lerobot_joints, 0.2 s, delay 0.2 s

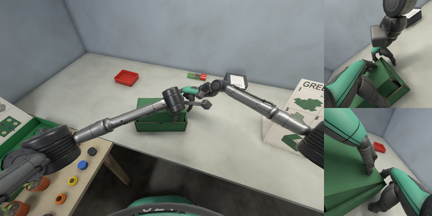R joints 51 42 -61 77 86 -41 -17, 566 -137 59, -5 26 -96, 79 60 12, 75, tips 15 2 124, 24 91 126, 7 92 125, -10 40 66, -21 39 60. L joints 53 12 -72 96 15 -82 63, 478 -87 113, 6 0 -100, -98 18 -6, 96, tips 15 12 123, 21 -107 123, 4 -109 125, -13 -105 122, -28 -101 104. Torso joints 305. Base. Head -3 46. Camera 107 -4 577, 64 -4 -76, -5 -100 0
{"right_j1.pos": 50.5, "right_j2.pos": 41.9, "right_j3.pos": -60.7, "right_j4.pos": 77.2, "right_j5.pos": 85.7, "right_j6.pos": -40.8, "right_j7.pos": -16.9, "right_grip.pos": 78, "right_thumb_x.pos": 14.8, "right_thumb_y.pos": 1.6, "right_thumb_z.pos": 124.5, "right_index_x.pos": 23.5, "right_index_y.pos": 91.2, "right_index_z.pos": 125.9, "right_middle_x.pos": 6.7, "right_middle_y.pos": 91.7, "right_middle_z.pos": 125.2, "right_ring_x.pos": -10.2, "right_ring_y.pos": 40.4, "right_ring_z.pos": 66.0, "right_little_x.pos": -21.4, "right_little_y.pos": 38.8, "right_little_z.pos": 59.5, "left_j1.pos": 53.0, "left_j2.pos": 12.2, "left_j3.pos": -72.0, "left_j4.pos": 96.4, "left_j5.pos": 14.6, "left_j6.pos": -81.7, "left_j7.pos": 63.1, "left_grip.pos": 100, "left_thumb_x.pos": 14.9, "left_thumb_y.pos": 12.1, "left_thumb_z.pos": 122.8, "left_index_x.pos": 20.8, "left_index_y.pos": -106.7, "left_index_z.pos": 123.4, "left_middle_x.pos": 3.6, "left_middle_y.pos": -108.9, "left_middle_z.pos": 124.8, "left_ring_x.pos": -12.8, "left_ring_y.pos": -105.0, "left_ring_z.pos": 121.5, "left_little_x.pos": -27.6, "left_little_y.pos": -101.1, "left_little_z.pos": 104.1, "t1.pos": 304.9, "forward.pos": 0.0, "left.pos": 0.0, "turn_left.pos": 0.0, "pan.pos": -3.0, "tilt.pos": 46.1}

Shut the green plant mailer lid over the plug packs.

{"right_j1.pos": 50.5, "right_j2.pos": 41.8, "right_j3.pos": -60.7, "right_j4.pos": 77.1, "right_j5.pos": 85.8, "right_j6.pos": -40.9, "right_j7.pos": -17.0, "right_grip.pos": 76, "right_thumb_x.pos": 14.9, "right_thumb_y.pos": 1.7, "right_thumb_z.pos": 124.5, "right_index_x.pos": 24.5, "right_index_y.pos": 89.2, "right_index_z.pos": 125.9, "right_middle_x.pos": 5.9, "right_middle_y.pos": 91.1, "right_middle_z.pos": 125.2, "right_ring_x.pos": -10.3, "right_ring_y.pos": 40.5, "right_ring_z.pos": 66.2, "right_little_x.pos": -21.1, "right_little_y.pos": 38.8, "right_little_z.pos": 59.5, "left_j1.pos": 52.2, "left_j2.pos": 11.6, "left_j3.pos": -71.8, "left_j4.pos": 95.1, "left_j5.pos": 16.9, "left_j6.pos": -82.4, "left_j7.pos": 62.1, "left_grip.pos": 100, "left_thumb_x.pos": 15.0, "left_thumb_y.pos": 12.1, "left_thumb_z.pos": 122.8, "left_index_x.pos": 21.1, "left_index_y.pos": -102.6, "left_index_z.pos": 124.6, "left_middle_x.pos": 4.6, "left_middle_y.pos": -108.9, "left_middle_z.pos": 125.8, "left_ring_x.pos": -12.7, "left_ring_y.pos": -107.1, "left_ring_z.pos": 121.6, "left_little_x.pos": -27.9, "left_little_y.pos": -104.7, "left_little_z.pos": 102.2, "t1.pos": 304.7, "forward.pos": 0.1, "left.pos": 0.0, "turn_left.pos": 0.0, "pan.pos": -3.0, "tilt.pos": 46.1}
